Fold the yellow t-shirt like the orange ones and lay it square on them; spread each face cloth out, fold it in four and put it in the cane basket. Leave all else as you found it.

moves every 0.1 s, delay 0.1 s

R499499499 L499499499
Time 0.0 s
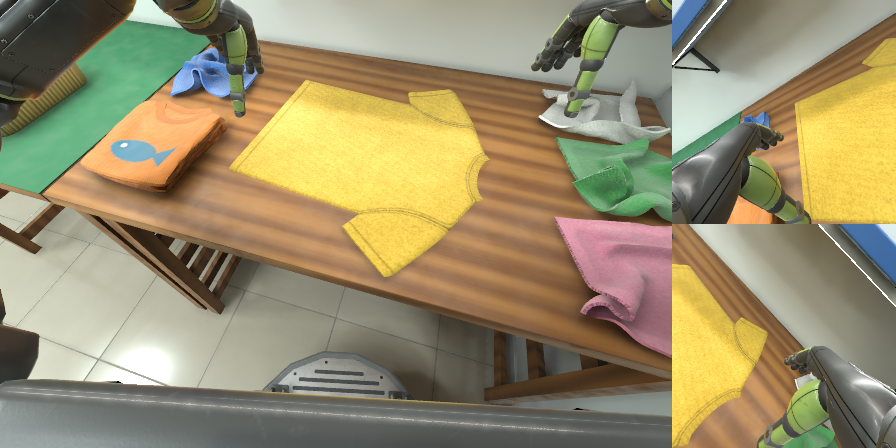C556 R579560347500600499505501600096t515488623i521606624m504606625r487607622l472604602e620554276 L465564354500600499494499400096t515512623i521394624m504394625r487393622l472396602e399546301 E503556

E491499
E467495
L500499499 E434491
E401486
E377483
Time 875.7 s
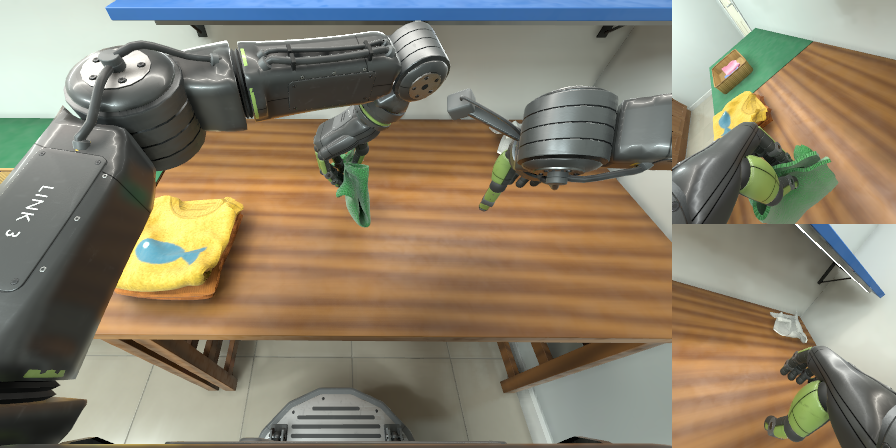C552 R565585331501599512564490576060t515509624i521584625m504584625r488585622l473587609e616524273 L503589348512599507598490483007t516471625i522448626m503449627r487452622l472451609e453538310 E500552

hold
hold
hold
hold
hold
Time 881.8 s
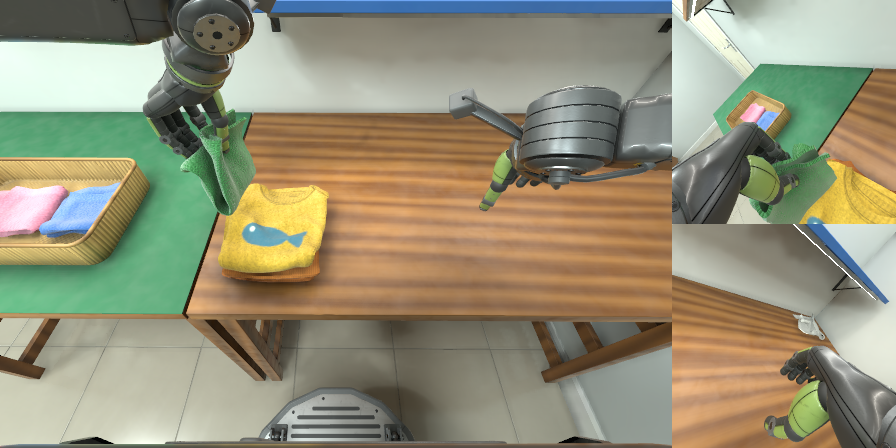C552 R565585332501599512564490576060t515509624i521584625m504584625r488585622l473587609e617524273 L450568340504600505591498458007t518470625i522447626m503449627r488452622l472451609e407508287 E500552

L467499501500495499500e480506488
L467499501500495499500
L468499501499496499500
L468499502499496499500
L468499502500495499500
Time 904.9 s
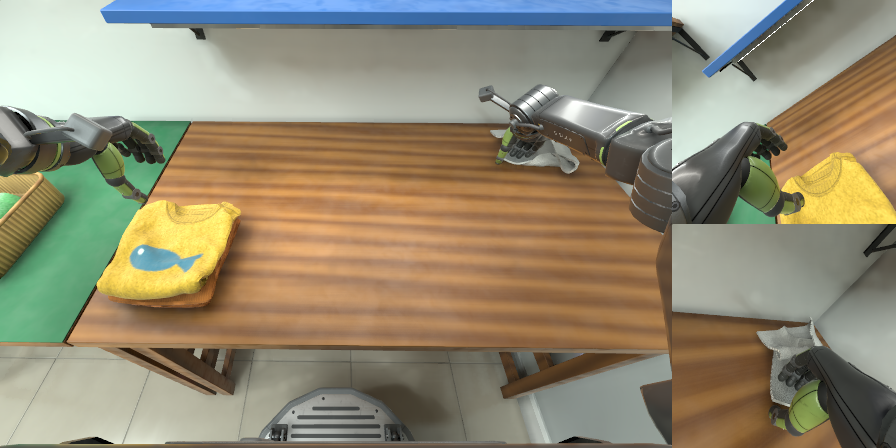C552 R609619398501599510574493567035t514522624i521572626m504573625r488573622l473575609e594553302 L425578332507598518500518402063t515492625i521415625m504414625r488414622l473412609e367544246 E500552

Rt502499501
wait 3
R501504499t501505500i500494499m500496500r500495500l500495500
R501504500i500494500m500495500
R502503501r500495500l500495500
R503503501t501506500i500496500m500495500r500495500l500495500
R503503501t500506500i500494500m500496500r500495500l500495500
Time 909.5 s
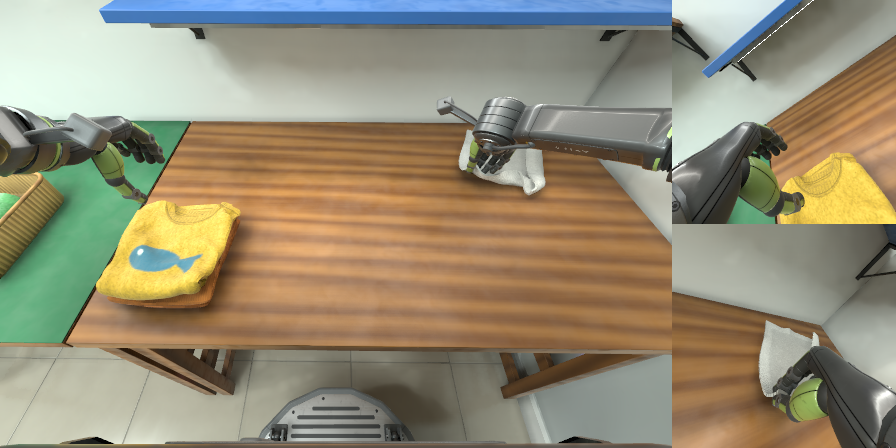C552 R579612377501599513566490575000t516537625i522550626m505554625r488547622l472549609e605541293 L425578332507598518500518402063t515492625i521415625m504414625r488414622l473412609e367544246 E500552

R482498488500497500500
R482498489500497501500
R482498489e496494502
R482497488500498500500
R482497488500497500500
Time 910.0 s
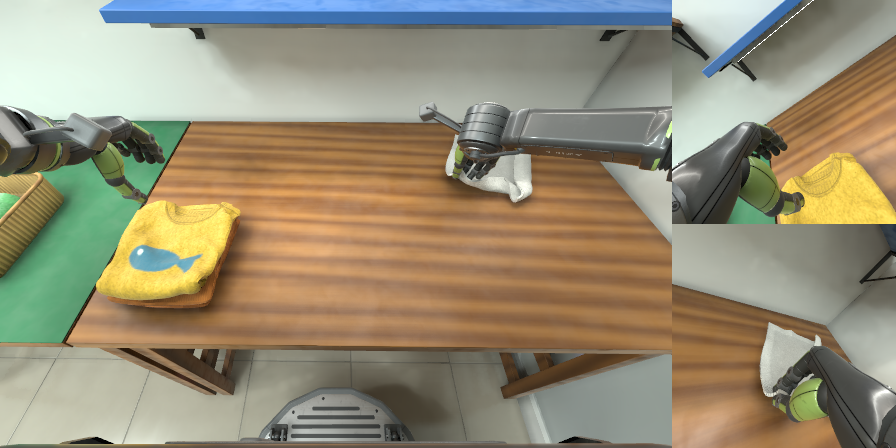C552 R568611371500599512562490578000t516537625i522550626m505554625r488547622l472549609e604539293 L425578332507598518500518402063t515492625i521415625m504414625r488414622l473412609e367544246 E500552

R481498489
R482498489499498501500
R482498489499497501500
R484498490
R486499491500499500500
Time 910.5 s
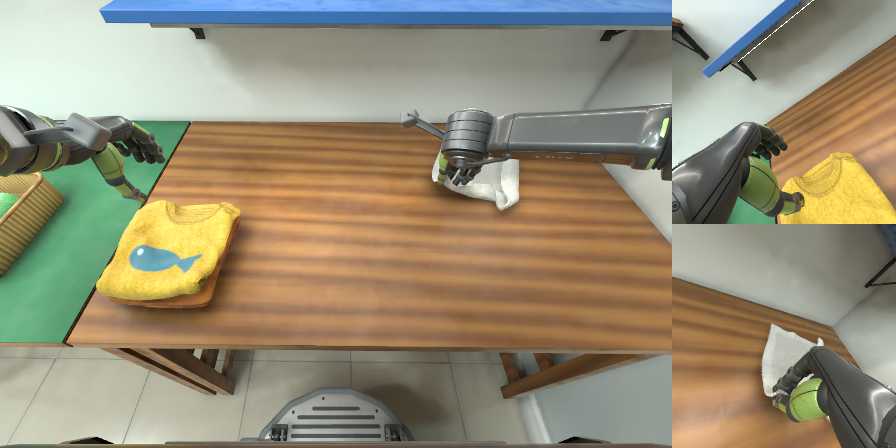C552 R558610365499599511559492580000t516537625i522550626m505554625r488547622l472549609e601538295 L425578332507598518500518402063t515492625i521415625m504414625r488414622l473412609e367544246 E500552

R489499493499499500500
R493499495499499500500
R497499497
hold
hold
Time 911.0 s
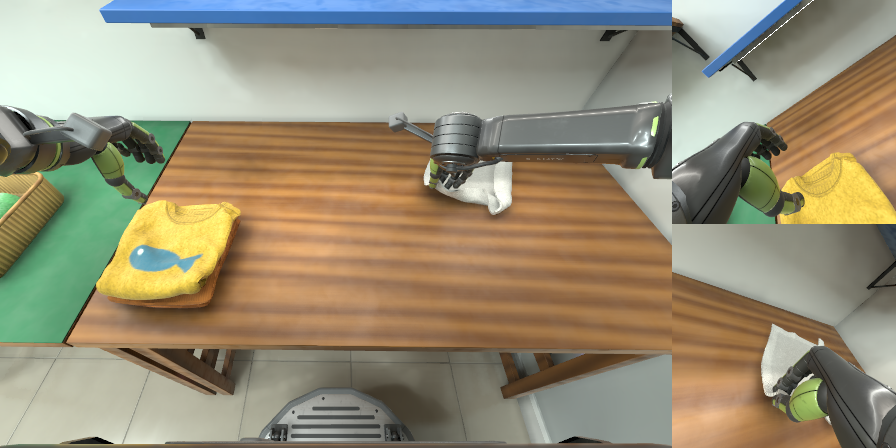C552 R554610363499599510558492581000t516537625i522550626m505554625r488547622l472549609e600538296 L425578332507598518500518402063t515492625i521415625m504414625r488414622l473412609e367544246 E500552

hold
R500499499
R496499498500499500500
R491498495
R486498492501498500500
R482498490501498500500
R480498490500498500500
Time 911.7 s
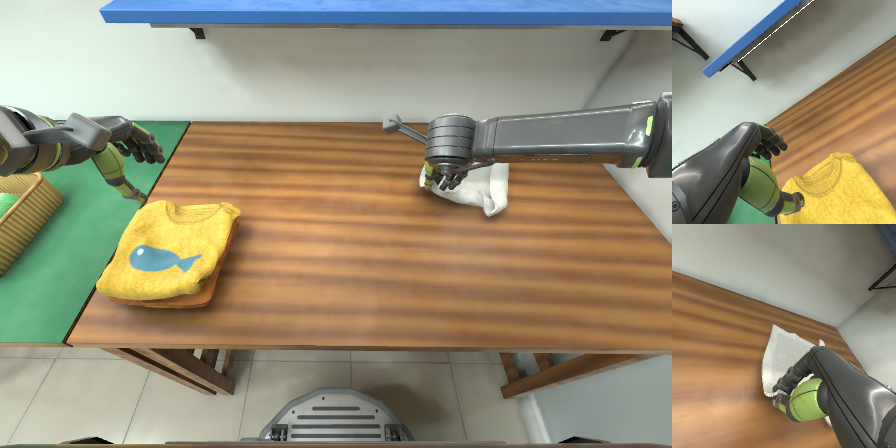C552 R551610362499599511556492582000t516537625i522550626m505554625r488547622l472549609e599537297 L425578332507598518500518402063t515492625i521415625m504414625r488414622l473412609e367544246 E500552

R480499489499497501500
R481499488
R481499488500498500500
R481499488500498500500
R482499488500498500500
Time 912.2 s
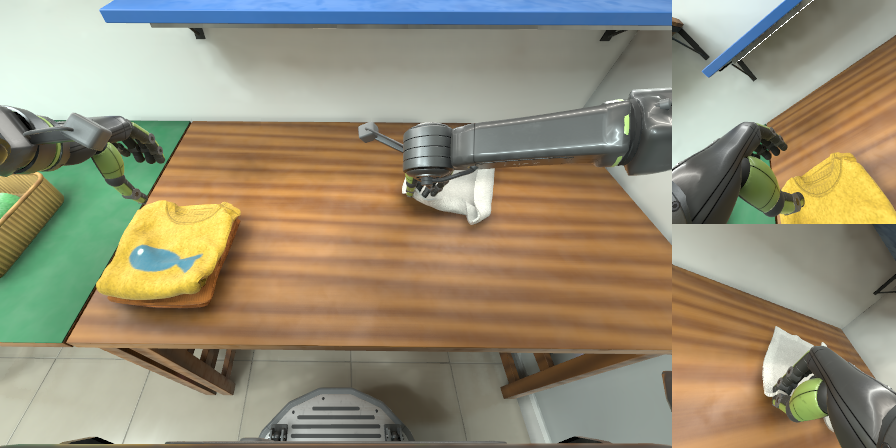C552 R540610356498599510553492584000t516537625i522550626m505554625r488547622l472549609e593537300 L425578332507598518500518402063t515492625i521415625m504414625r488414622l473412609e367544246 E500552

R482499487500498500500
R482499487500498500500
R482499486499498501500
R483499486499498501500
R483499486500498500500e487496505
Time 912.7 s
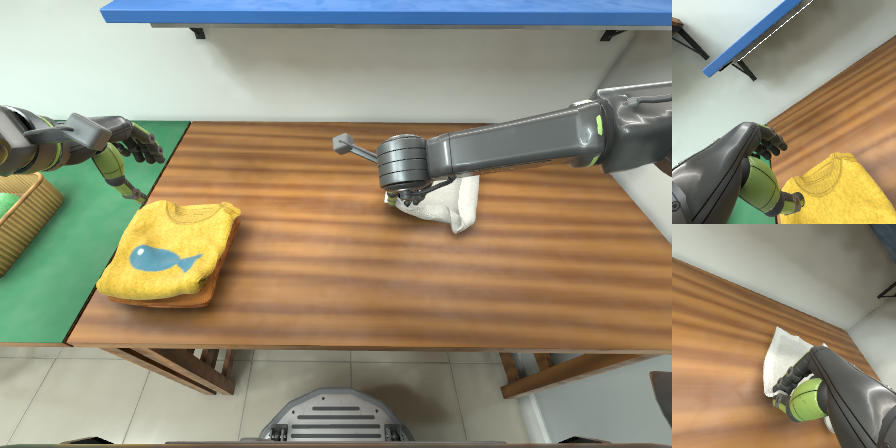C552 R529610349497599510550493586000t516537625i522550626m505554625r488547622l472549609e588537303 L425578332507598518500518402063t515492625i521415625m504414625r488414622l473412609e367544246 E500552

R484499485500498500500
R484499485
R483500484499498501500
R484501484
R485501484500498500500
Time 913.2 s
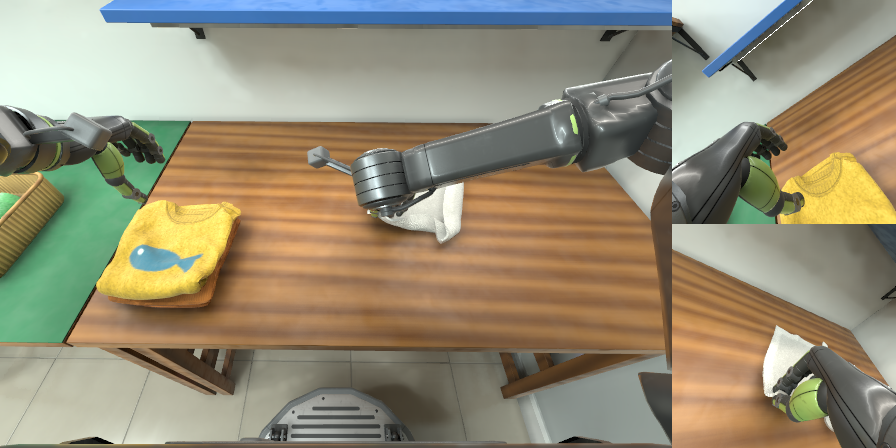C552 R520610342496600509547494588000t516537625i522550626m505554625r488547622l472549609e581536306 L425578332507598518500518402063t515492625i521415625m504414625r488414622l473412609e367544246 E500552

R485500483500498500500
R485500483
R485500482499499500500
R487501482499498500500
R488501482
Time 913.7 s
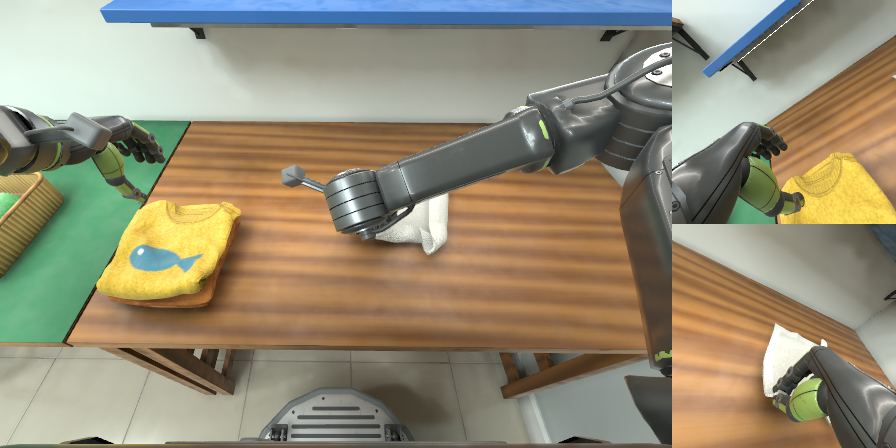C552 R511610333496600508545494589000t516537625i522550626m505554625r488547622l472549609e573536308 L425578332507598518500518402063t515492625i521415625m504414625r488414622l473412609e367544246 E500552

R488502481500498501500
R488502481499498501500
R489502481
R490503480499498500500
R490504480
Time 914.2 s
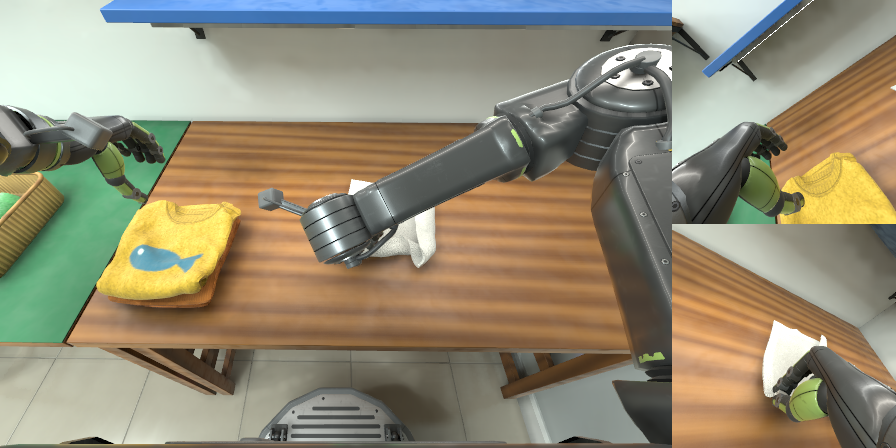C552 R504612323495600507542496591000t516537625i522550626m505554625r488547622l472549609e566538310 L425578332507598518500518402063t515492625i521415625m504414625r488414622l473412609e367544246 E500552

R491505480
R492506480
R494507483
R496508485
R498506489
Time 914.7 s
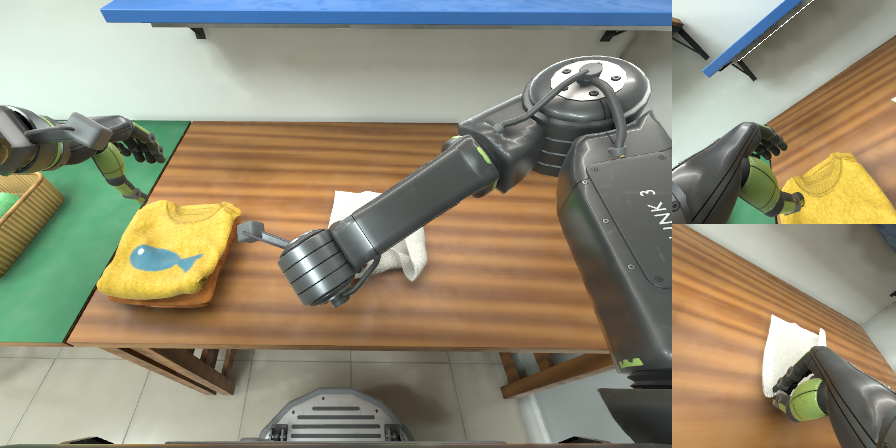C552 R499615313495600507541496591000t516537625i522550626m505554625r488547622l472549609e558541311 L425578332507598518500518402063t515492625i521415625m504414625r488414622l473412609e367544246 E500552

R498504492
R499502495
hold
hold
hold
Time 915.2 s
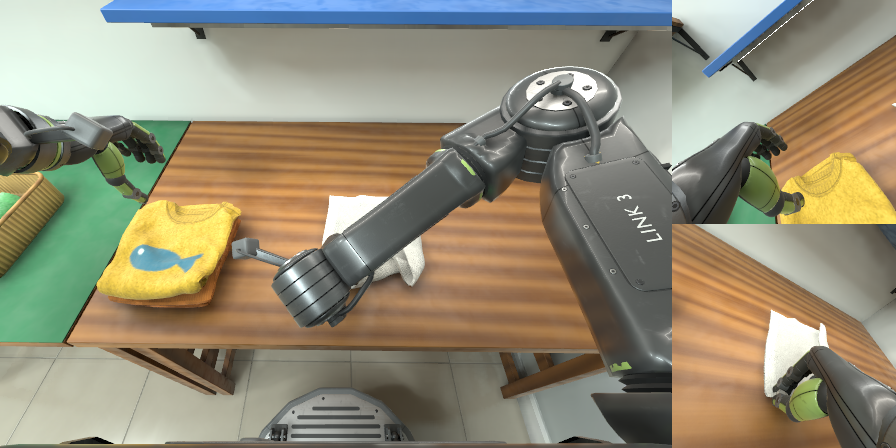C552 R498618309495600507541496591000t516537625i522550626m505554625r488547622l472549609e554543312 L425578332507598518500518402063t515492625i521415625m504414625r488414622l473412609e367544246 E500552

R501499500
hold
R502499500
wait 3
Rt505537480i497479489m499491495r500502500l499502500
Rt502517492i499496497m499503498r500508500l498509501
Rt500492499i499516500m499516500r499519501l498522501
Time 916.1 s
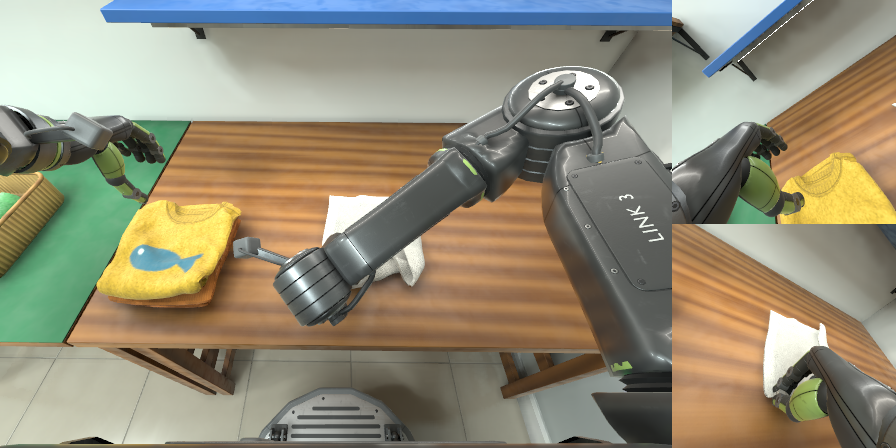C552 R498618309495600507541496591000t515537625i522551626m505554625r488547622l472550609e555543312 L425578332507598518500518402063t515492625i521415625m504414625r488414622l473412609e367544246 E500552

Rt500481500i499520500r499522501l501523500
Rt500477501i499520499m500517501r501515500
Rt500485500i500513499m500509500r501510499l501508499
Rt500495500i500505500m500504500r501506499l501504499
Rr500504500
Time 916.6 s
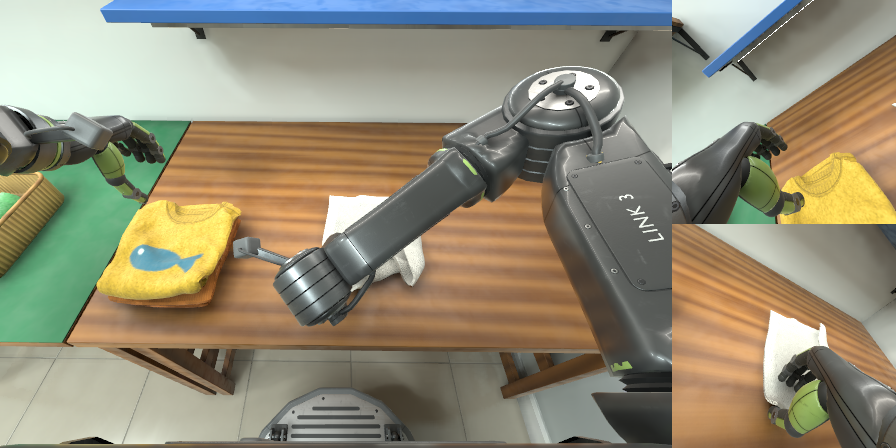C552 R498618309495600507541496591040t515519624i521574625m504574625r488571622l472575610e555543312 L425578332507598518500518402063t515492625i521415625m504414625r488414622l473412609e367544246 E500552

Rt500501500i500499500
R500499498t500501500
R499499496
R499500496
R500500496
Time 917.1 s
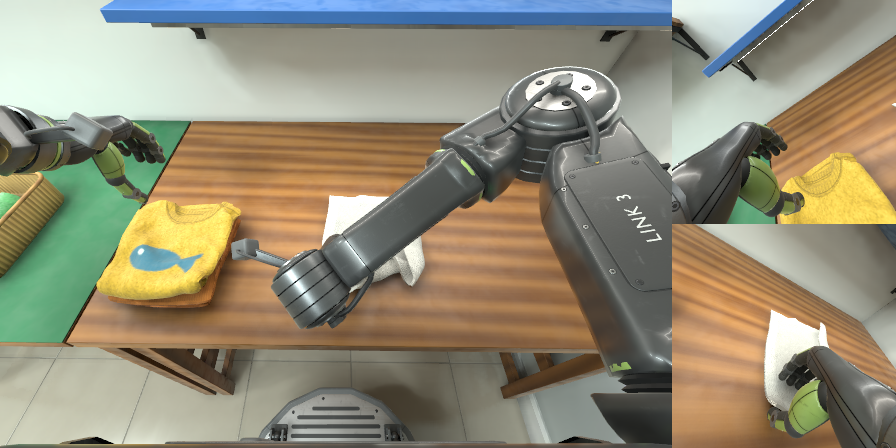C552 R498617309495600507541496591040t515519624i521574625m504574625r488575622l473577609e554543312 L425578332507598518500518402063t515492625i521415625m504414625r488414622l473412609e367544246 E500552

R500499496
R499499496
R499499496
R499499496
R500500496
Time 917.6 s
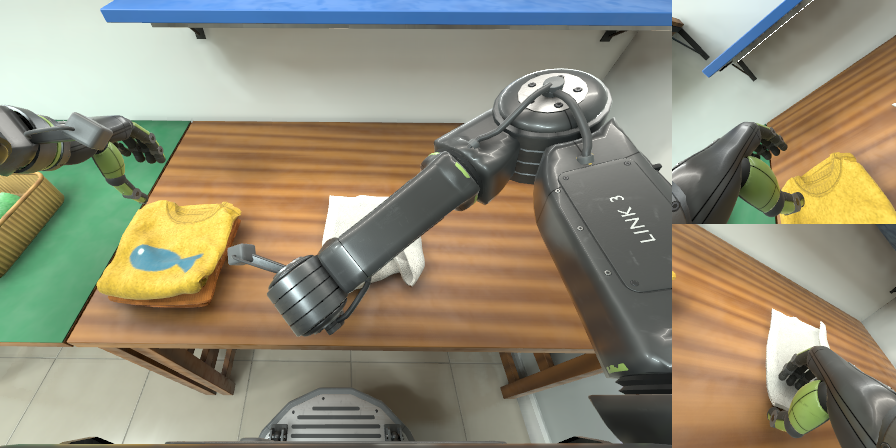C552 R497618307495600507541496591040t515519624i521574625m504574625r488575622l473577609e553543312 L425578332507598518500518402063t515492625i521415625m504414625r488414622l473412609e367544246 E500552

R500500496
R500499496
R499499497
hold
hold
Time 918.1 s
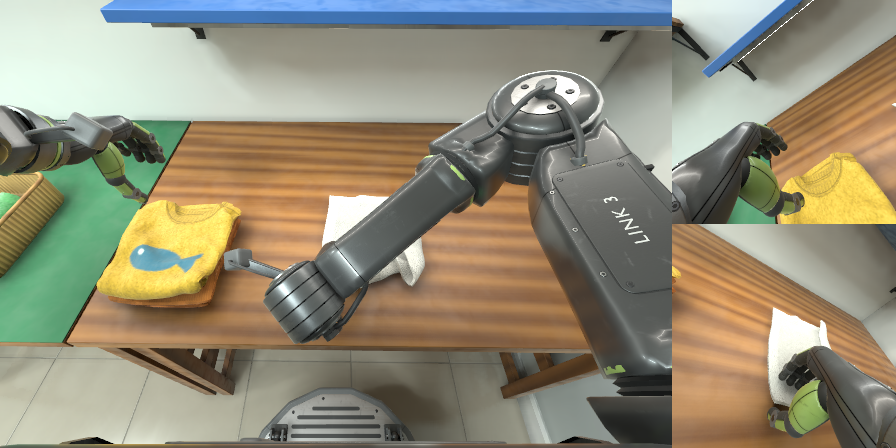C552 R496618305495600507541496591040t515519624i521574625m504574625r488575622l473577609e551544312 L425578332507598518500518402063t515492625i521415625m504414625r488414622l473412609e367544246 E500552

hold
R502491499
R502483499
R502479500
R504479502499499500500
R510482506
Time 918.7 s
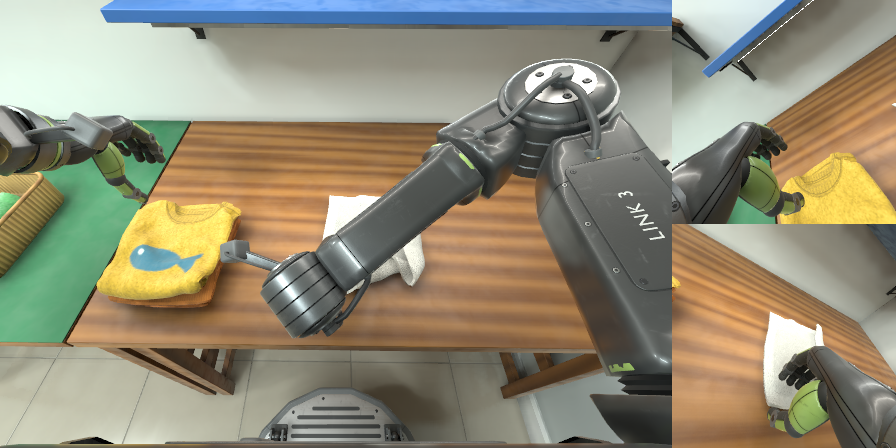C552 R497611306495600506541496591040t515519624i521574625m504574625r488575622l473577609e554539311 L425578332507598518500518402063t515492625i521415625m504414625r488414622l473412609e367544246 E500552

R517485511500499501500
R524487515
R529488518501499501500
R532491519
R534492519500499501500
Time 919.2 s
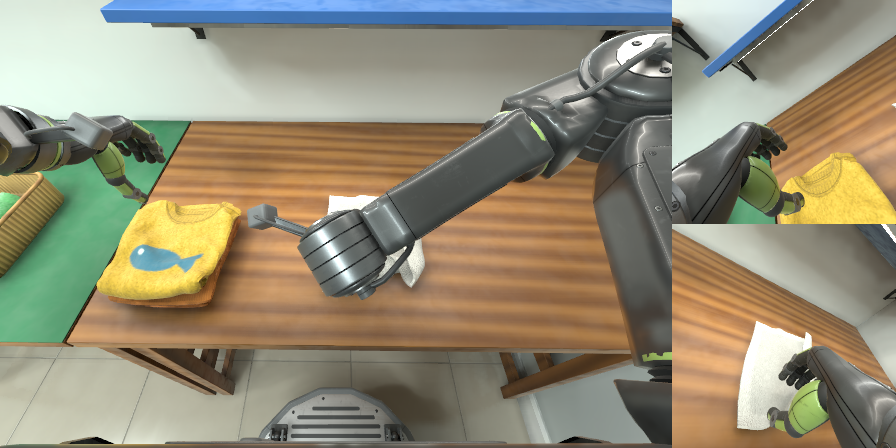C552 R506604312494600506539497592040t515519624i521574625m504574625r488575622l473577609e568534309 L425578332507598518500518402063t515492625i521415625m504414625r488414622l473412609e367544246 E500552

R533494516500498500500
R532496513
R530497511501499500500
R529497510
R529498509
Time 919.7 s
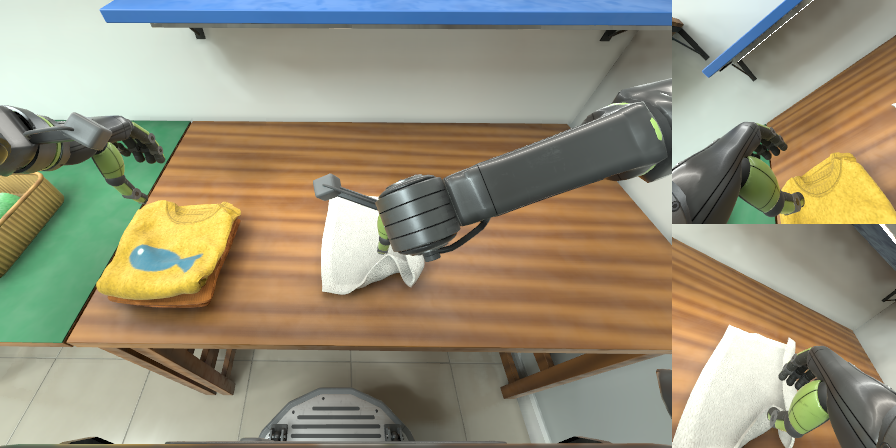C552 R523602321493600506537497593040t515519624i521574625m504574625r488575622l473577609e591533301 L425578332507598518500518402063t515492625i521415625m504414625r488414622l473412609e367544246 E500552

R530498508500499500500
R531498508
R531498508
R531498507e527501475
R532498506500499500500
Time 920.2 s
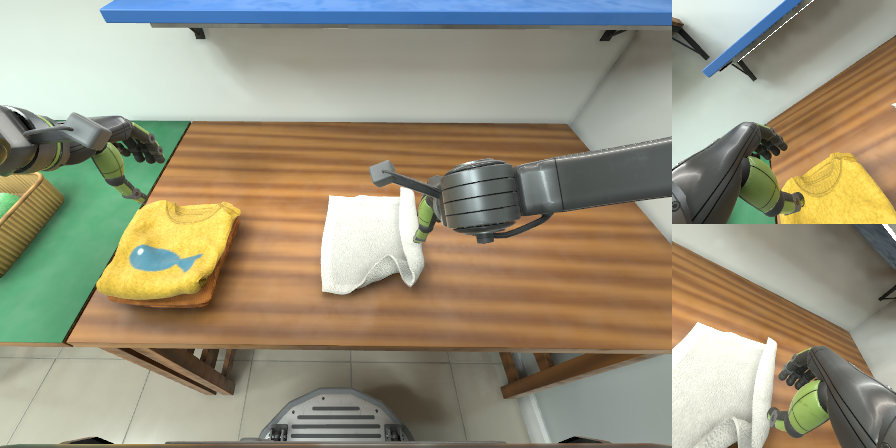C552 R539601326493600506536497593040t515519624i521574625m504574625r488575622l473577609e608535289 L425578332507598518500518402063t515492625i521415625m504414625r488414622l473412609e367544246 E500552

R532498506
R532499505
R529499504501500500500
R525499502
R519499501
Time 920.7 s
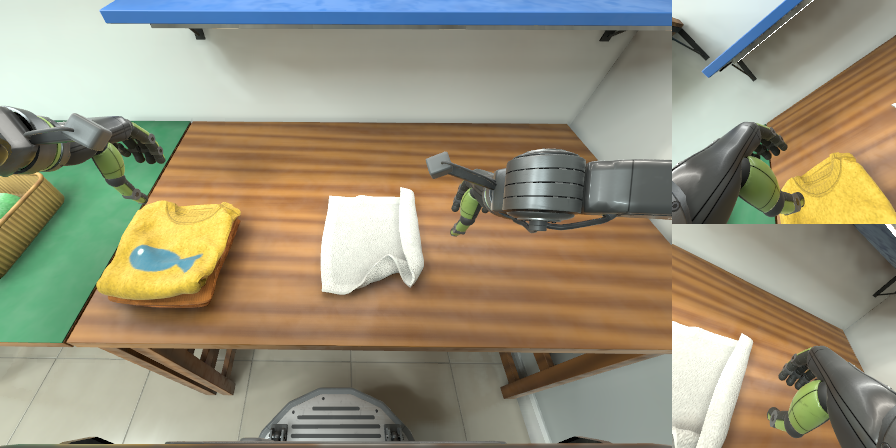C552 R556601329493600506535497594040t515519624i521574625m504574625r488575622l473577609e621538274 L425578332507598518500518402063t515492625i521415625m504414625r488414622l473412609e367544246 E500552

R514499500
R507499500
hold
hold
hold
R500500500500499500500
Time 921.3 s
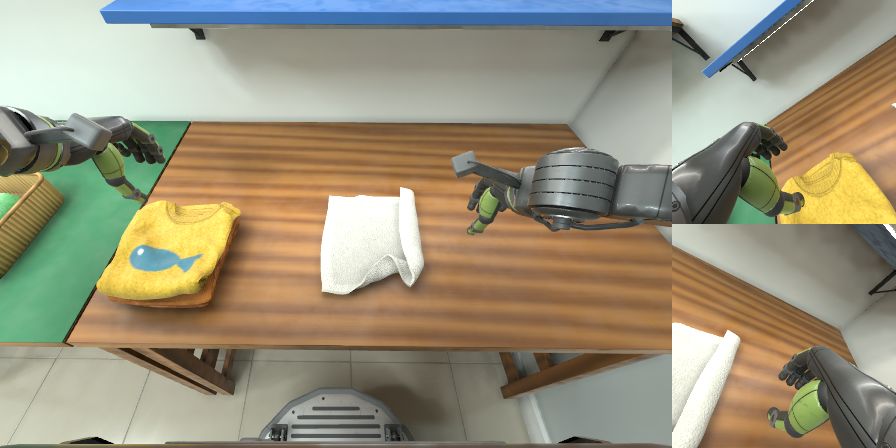C552 R562601330493600506535497594040t515519624i521574625m504574625r488575622l473577609e625540268 L425578332507598518500518402063t515492625i521415625m504414625r488414622l473412609e367544246 E500552

R500500499
hold
R500499499
hold
hold
B496500500
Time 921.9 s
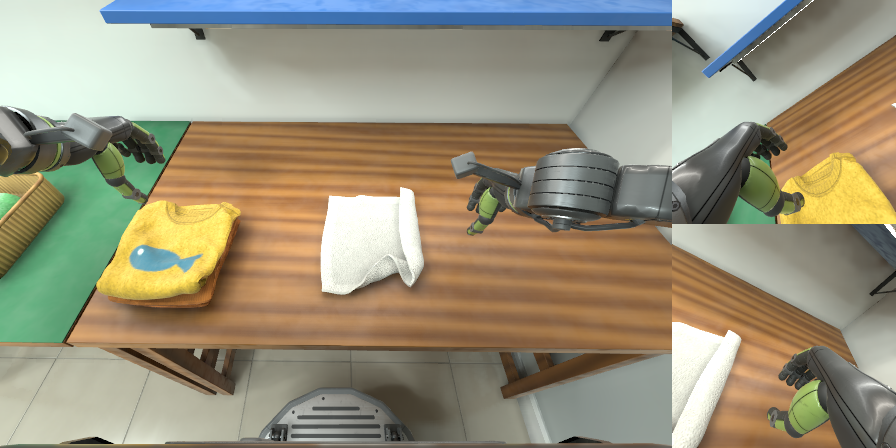C552 R562601330493600506534497594040t515519624i521574625m504574625r488575622l473577609e625540268 L425578332507598518500518402063t515492625i521415625m504414625r488414622l473412609e367544246 E500552

B484500499
B470501499
B464501499
B469501499
B483500500
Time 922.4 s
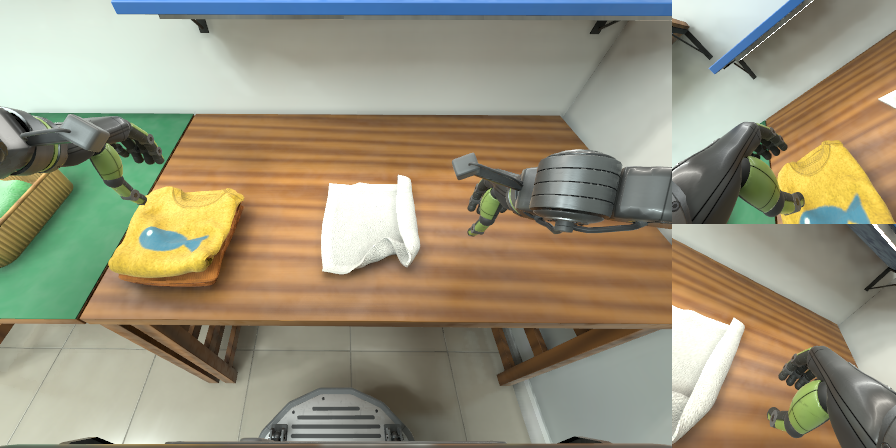C552 R562600329493600507534496594040t515519624i521574625m504574625r488575622l473577609e625540270 L425578332507598518500518402063t515492625i521415625m504414625r488414622l473412609e367545248 E500552

hold
hold
hold
hold
hold
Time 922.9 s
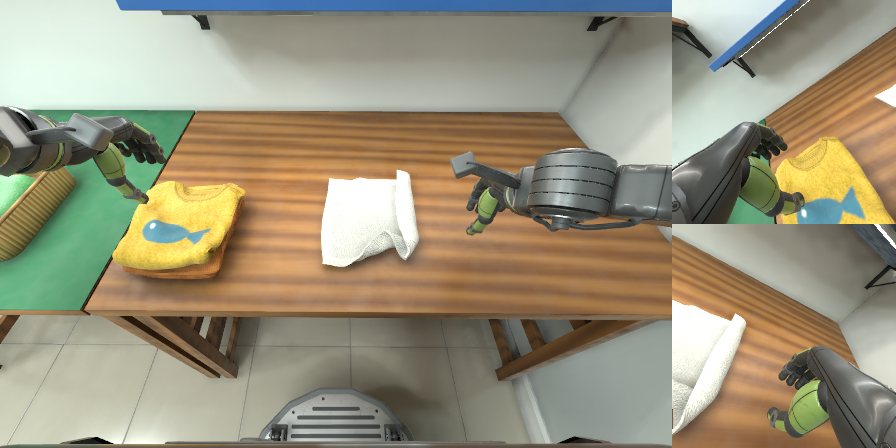C552 R562601329493600506534497594040t515519624i521574625m504574625r488575622l473577609e624540267 L425579332507598517500517401062t515492625i521415625m504414625r488414622l473412609e367544245 E500552

hold
hold
hold
R499500501499497500500t500496500i500504500m500504500r500504500l500504500 L507500500499501500500t500497500i500503500m500504500r500503500l500503500
R497499501498493500500t500495500i500505500m500505500r500505500l500505500 L515501499499503500500t500489500i500512500m500512500r500512500l500512500
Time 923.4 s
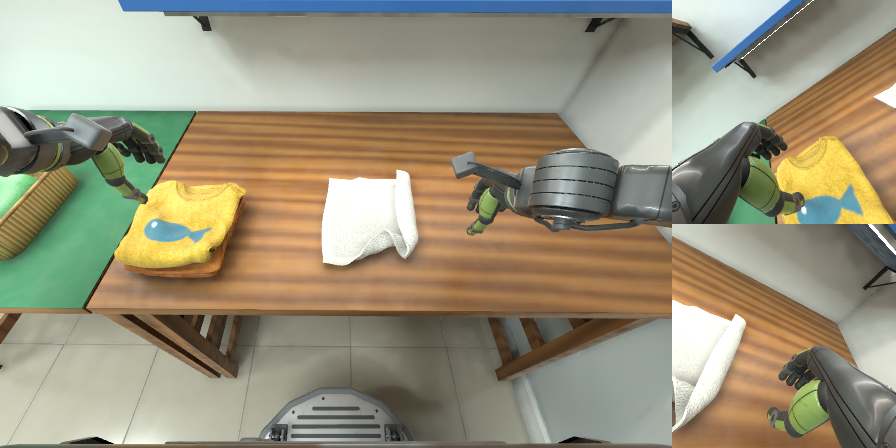C552 R562601330493600506533497594040t515519624i521574625m504574625r488575622l473577609e625540268 L425578332507598518500518402062t515492625i521415625m504414625r488414622l473412609e367544246 E500552

R494498502498490501500 L524502498499504500500t500489500m500512500r500512500
R492499503497487501500 L531503497498505499500t500489500i500512500m500512500r500512500l500510500
R490500504496486501500 L533505497497505499500t500492500i500506500m500505500r500505500l500504500
R489499504496486501500 L533507497497504499500t500497500i500504500m500504500r500504500l500504500
R489499503496486500500 L532507497498504500500t500500499m500501500e512485525
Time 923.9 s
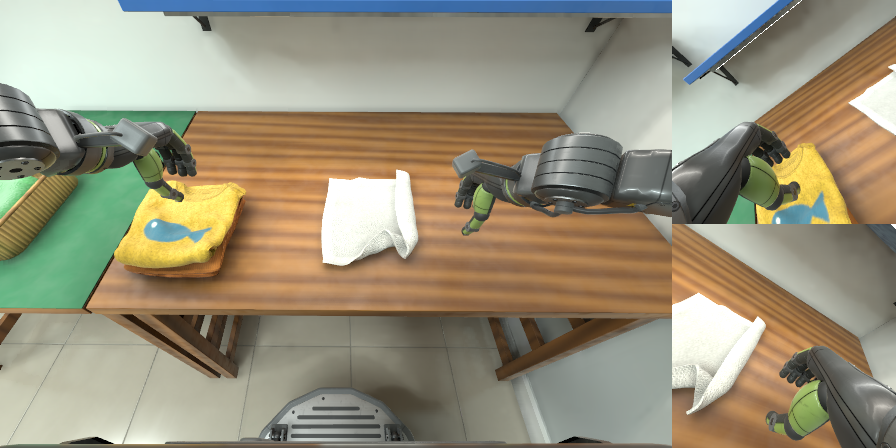C552 R557601331491600498512503599050t515514624i521579625m504579625r488580622l473582609e625540268 L440581331509599513492514401033t515478625i521430626m504429626r488429622l473426610e369539255 E500552

R488499503497487500500 L531507497498504500500t500494498i500504499m500503499r500501500e513485525
R487499504497487500500 L531507497498503500500t500498500i501500500m500501500e514487526
R486499504497488500500 L531509497498503499500i500499500e516489526
R485500504497488500500 L531510497498503499500m500499500
R484500504497489500500 L530510497498502499500
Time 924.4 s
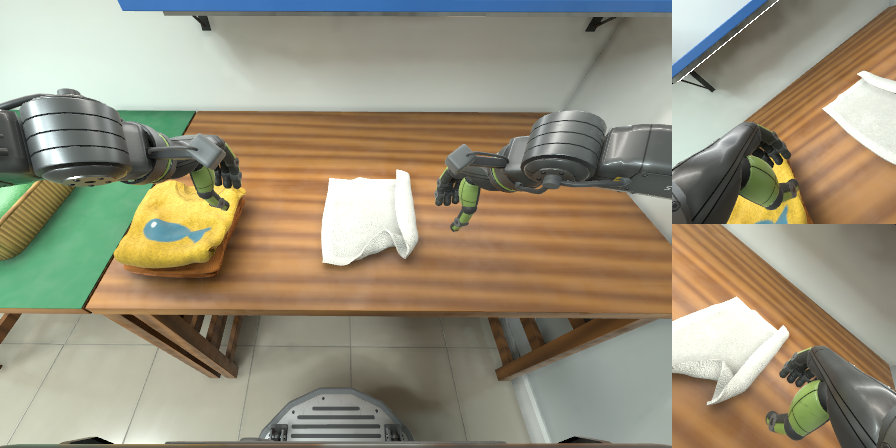C552 R550601333493599489488510599050t515514624i521579625m504579625r488580622l473582609e622538272 L457586330510599508486510402029t515475624i521431625m504431625r488430622l473428609e377532269 E500552

R482501504496489500500 L529512497
R480502504496489500500 L529514497499501500500
R480502505497490500500e485494518 L529515497498502500500
R480502505498490500500 L529515497
R481503504498490499500 L528516496499501499500e526501525
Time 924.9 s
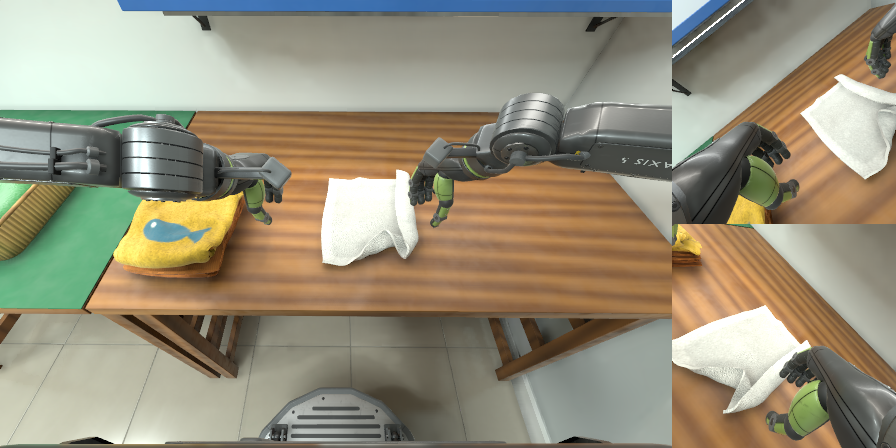C552 R540602336496598481468516593050t515514624i521579625m504579625r488580622l473582609e615536281 L473593328510599504483506402030t515476625i521430625m504431625r488430622l473428609e389530284 E500552

R481504503497491499500 L528517496498501500500
R482504503497491499500 L527517497498501500500
R484504503498491499500 L526517498498501500500
R485506503498492499500 L525518498498501500500
R487509502498493500500 L524519497499501500500
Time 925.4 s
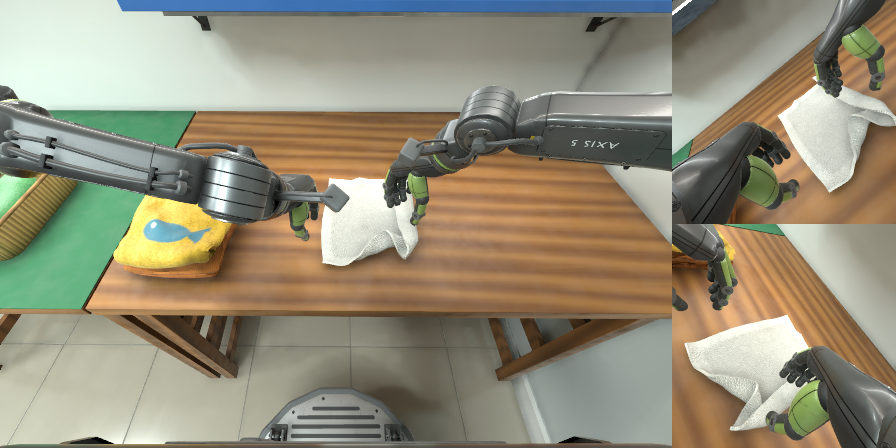C552 R531605338502597476452522585050t515514624i521579625m504579625r488580622l473582609e607536289 L488603327510599501481503402030t515476625i521430625m504431625r488430622l473428609e403532297 E500552

R489510501499494500500 L521519497499501500500e525511515
R490509501499495499500 L518517498499501500500e521508512
R493507501500497499500 L514513498499501500500
R495505500500498500500 L509508499
R498502499500499500500 L504504498
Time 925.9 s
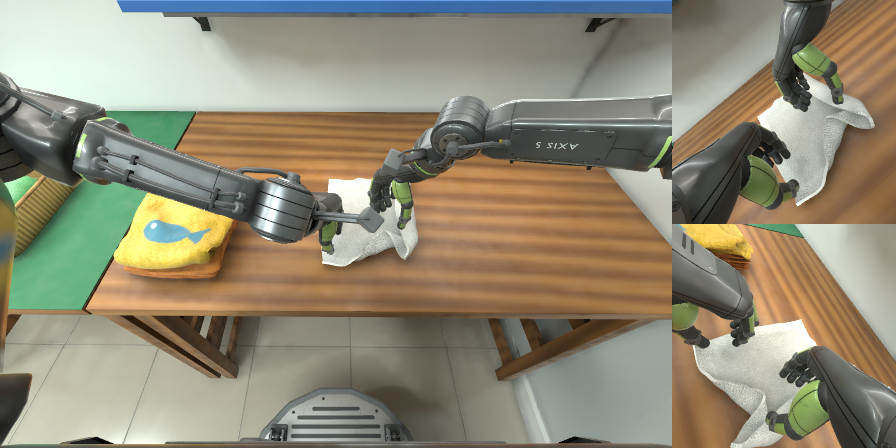C552 R526611338505597474445524580050t515514624i521579625m504579625r488580622l473582609e602538294 L498613326510599498479500402030t515476625i521430625m504431625r488430622l473428609e415538305 E500552

hold
L499499499
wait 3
L499499500
L498499500
hold
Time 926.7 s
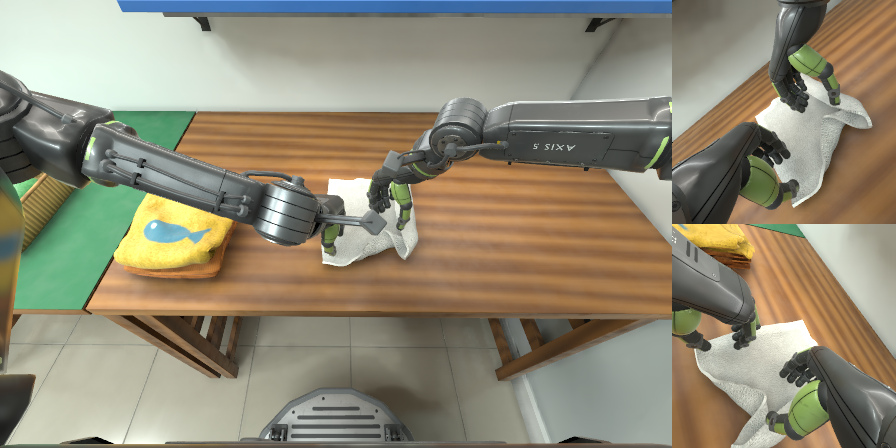C552 R526611339505596474444524579050t515514624i521579625m504579625r488580622l473582609e601539295 L499614326510599498479500402030t515476625i521430625m504431625r488430622l473428609e416539305 E500552

hold
hold
L500501499
L500504498
L499507497500499500500
L499508497
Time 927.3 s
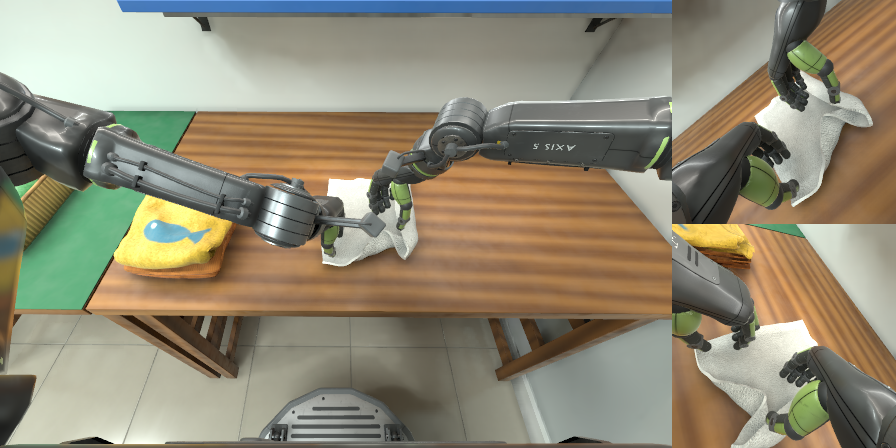C552 R526611339505596474444524580050t515514624i521579625m504579625r488580622l473582609e601539295 L499616326510599498480500402030t515476625i521430625m504431625r488430622l473428609e416540306 E500552

L500508497500499500500
L500508497
L500506497
L500503498
hold
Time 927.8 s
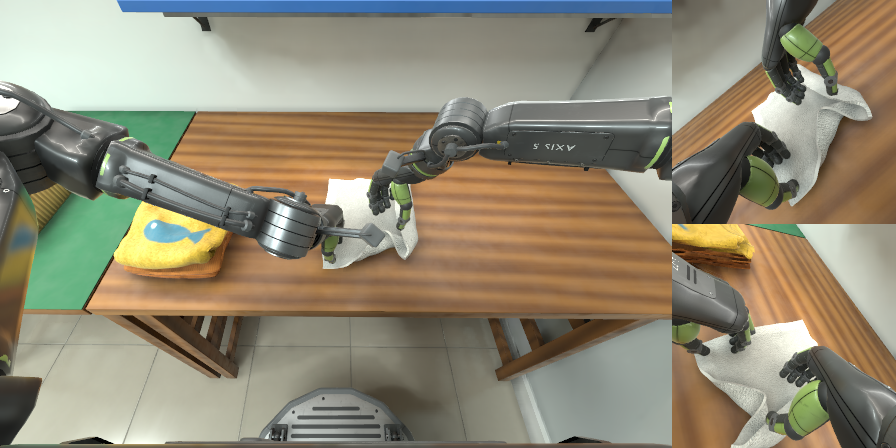C552 R526611339505596474444524580050t515514624i521579625m504579625r488580622l473582609e601539295 L499619325510599498481500402030t515475624i521430625m504431625r488430622l473428609e417543306 E500552

L500501499499500500500
Lm500500501
hold
L499500498
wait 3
R499503499 Lt500501500
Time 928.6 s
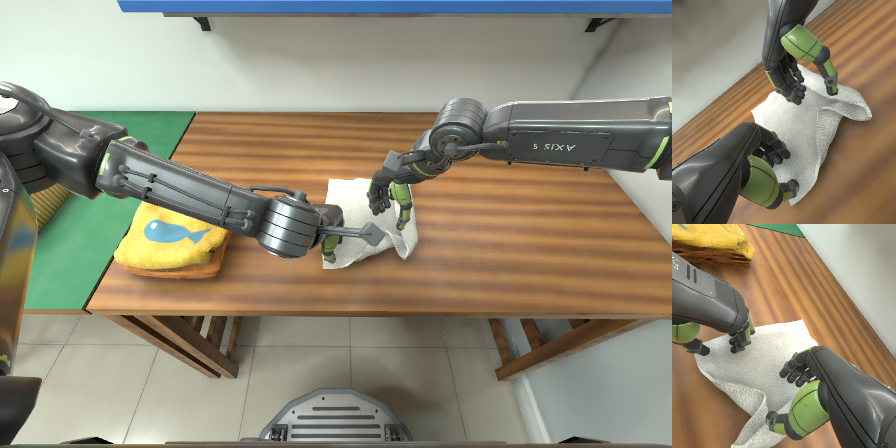C552 R526611339505596474444524579050t515514624i521579625m504579625r488580622l473582609e601539295 L499619325510599498481500402030t515475624i521430625m504431625r488430622l473428609e417543306 E500552

R499507499
R500509499
R502508498
R506505495
R510501491
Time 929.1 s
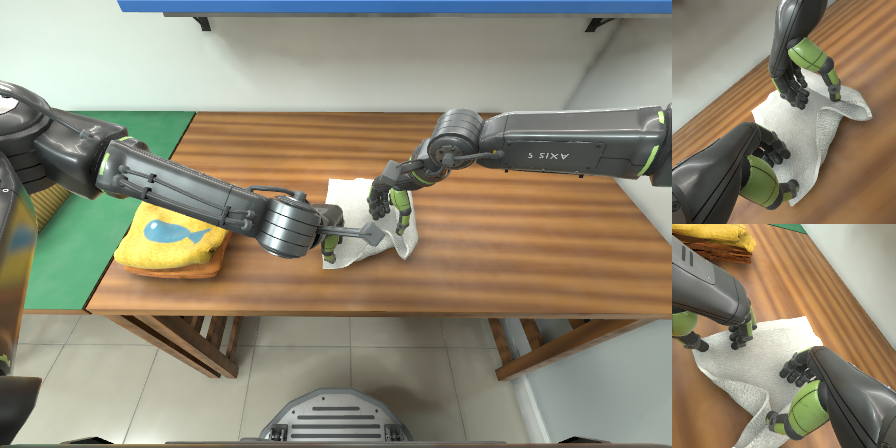C552 R526615338505596474444524579050t515514624i521579625m504579625r488580622l473582609e601541295 L499619325510599498481500402030t515476624i521430625m504431625r488430622l473428609e417543306 E500552

R512499489
R513499489
R513499490
R512499490
R511499490
